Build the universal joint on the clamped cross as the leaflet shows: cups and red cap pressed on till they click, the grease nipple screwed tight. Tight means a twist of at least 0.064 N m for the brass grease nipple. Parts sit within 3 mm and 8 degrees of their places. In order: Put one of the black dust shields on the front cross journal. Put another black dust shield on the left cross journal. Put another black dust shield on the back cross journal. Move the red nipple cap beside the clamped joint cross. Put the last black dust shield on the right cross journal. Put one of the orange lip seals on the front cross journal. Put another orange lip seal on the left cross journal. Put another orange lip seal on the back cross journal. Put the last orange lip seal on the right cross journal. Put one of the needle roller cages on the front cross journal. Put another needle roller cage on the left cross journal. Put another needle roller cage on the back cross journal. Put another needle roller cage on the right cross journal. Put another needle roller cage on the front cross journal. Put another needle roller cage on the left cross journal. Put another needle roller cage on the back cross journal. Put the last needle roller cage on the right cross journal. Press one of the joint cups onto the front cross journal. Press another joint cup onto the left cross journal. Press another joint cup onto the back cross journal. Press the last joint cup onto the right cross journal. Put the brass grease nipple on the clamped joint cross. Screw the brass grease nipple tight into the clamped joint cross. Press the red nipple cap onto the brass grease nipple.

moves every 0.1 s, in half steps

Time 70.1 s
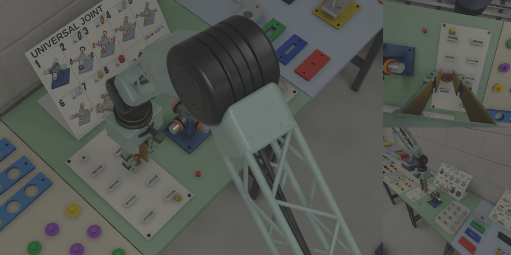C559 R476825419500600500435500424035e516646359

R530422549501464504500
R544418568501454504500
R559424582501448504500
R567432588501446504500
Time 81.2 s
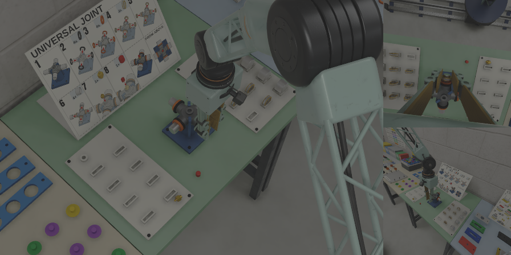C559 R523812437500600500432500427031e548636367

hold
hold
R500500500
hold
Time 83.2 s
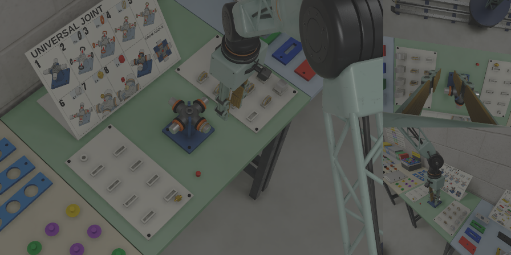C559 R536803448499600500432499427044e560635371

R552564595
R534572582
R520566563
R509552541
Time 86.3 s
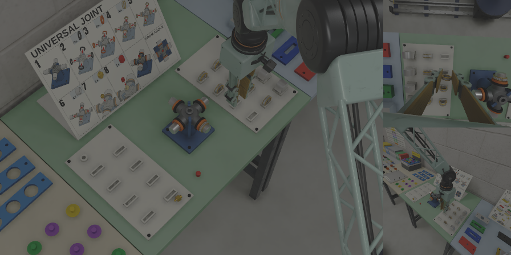C559 R544816468499600501423500436031e563653385

R429406447497554499500
R410420432496560499500
R401434424496564499500
R398454421496566501500
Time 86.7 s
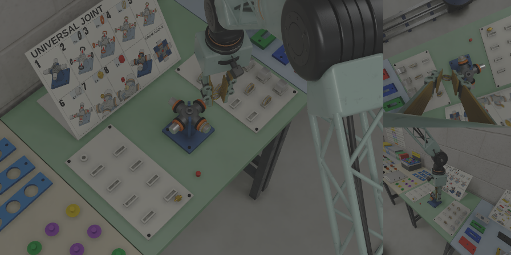C559 R525801453500600502403501476031e554638371

R397468419496568501500
R398484421496568501500
R399496425496570501500
R405516429497570503500
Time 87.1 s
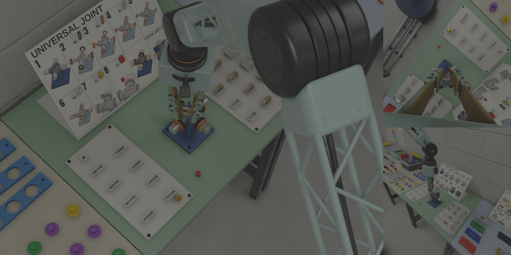C559 R504798438501600502403501526031e541631360

R411532437497570503500
R431548454497562503500
R459558477497552503500
R487554498499536504500
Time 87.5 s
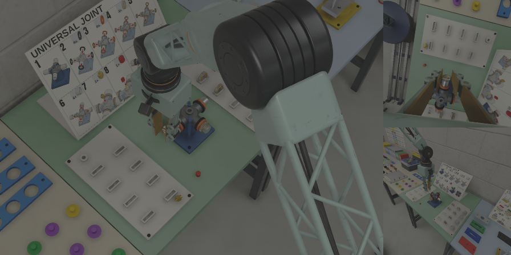C559 R492808430502600500422501563031e531635359

R504540511499520504500
R508524512501510504500
R504510507501504502500
hold
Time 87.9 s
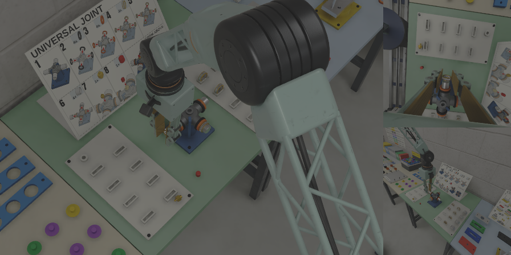C559 R493812431499600500427500568031e531639363

hold
hold
R503500503
R506500506
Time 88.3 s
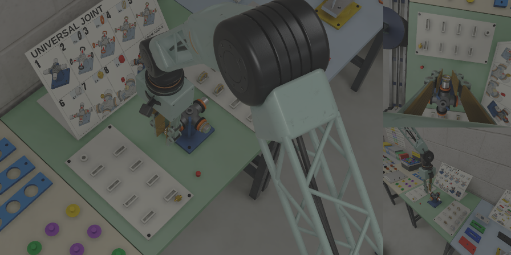C559 R494812432500600500427500568031e531639362

R509500510
R512500511
R512500511
R512502513
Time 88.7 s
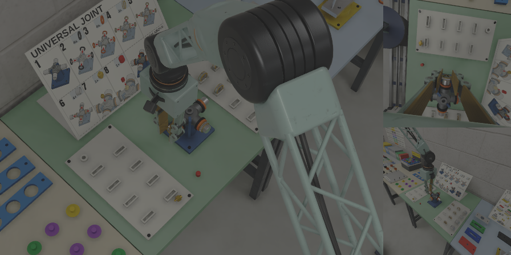C559 R495812434500600500427500568031e532640364

R512500513
R512500513
R509500510
hold
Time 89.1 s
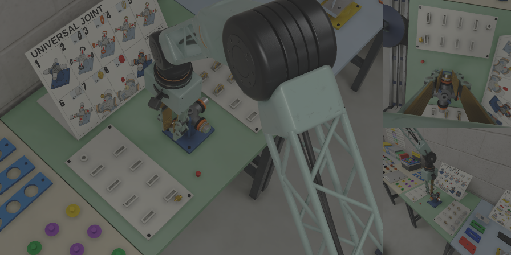C559 R498812436500600500427500568031e534640365

R501500502
hold
hold
R500500500500500500515
R500500500500500500513
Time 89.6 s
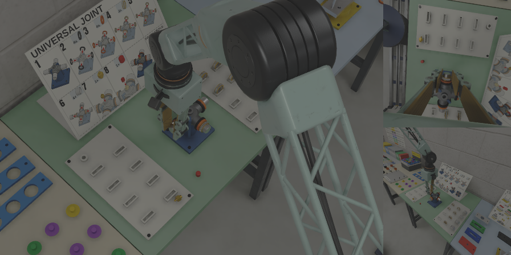C559 R498812436500600500427500568031e534640365

hold
hold
hold
hold
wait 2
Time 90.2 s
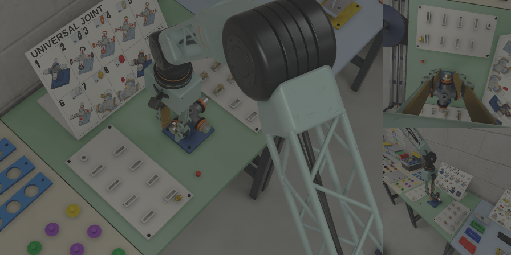C559 R498812436500600500427500568044e534640365

R501480504500494500500
R505460511500486500500
R513444529500470500500
R522448550500454500500
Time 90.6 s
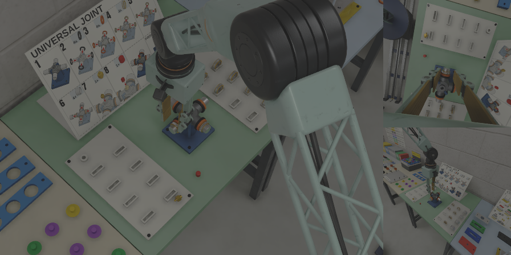C559 R500804441500600500417500556044e536637364

R533466573500440500500
R541484590500432500500
R544506601499428498500
R545522603500426500500
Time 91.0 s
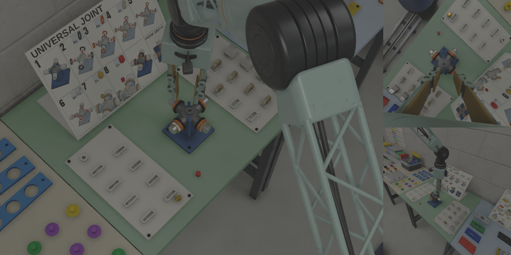C559 R507800456500600499401500516044e542643371

R545536605502426499500
R548546607504426501500
R544554601504428501500
R542558594504432501500
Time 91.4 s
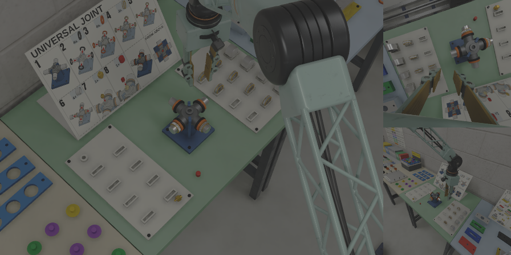C559 R517810480500600498409499458044e547660385

R533558580504440501500
R527552561506450500500
R519542542506462500500
R510534526506472500500
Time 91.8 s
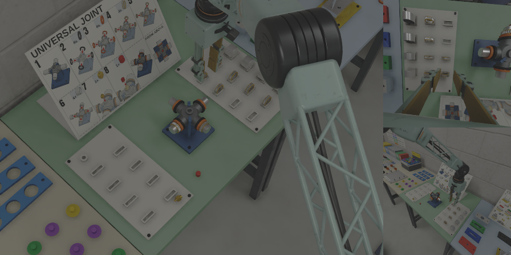C559 R522819492500600498429498430044e551676394

R506524513506484500500
R502510506504494499500
hold
R498500501502500499500
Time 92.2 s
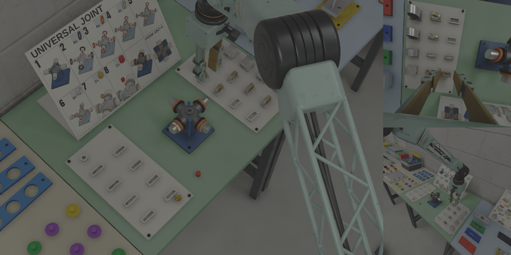C559 R523822493500600499432500427044e551678395

hold
R500500500
R500508500
R500520500
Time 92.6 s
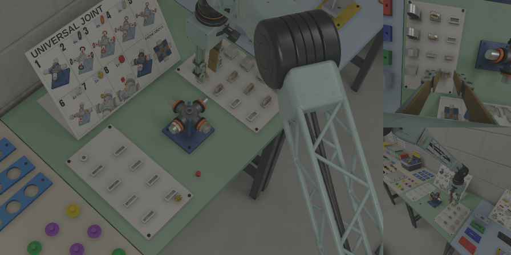C559 R523822493500600500432500427044e551677395

R500530500
R500534500
R500526500
R500516500
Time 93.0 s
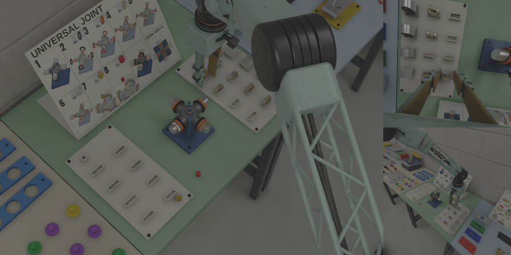C559 R523829493500600500432500427044e550681396

hold
R500500500
hold
R500500500500500500478
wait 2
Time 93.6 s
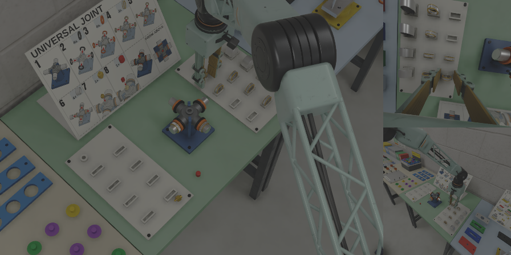C559 R523829493500600500432500427044e550682396

hold
hold
hold
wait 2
R500492500
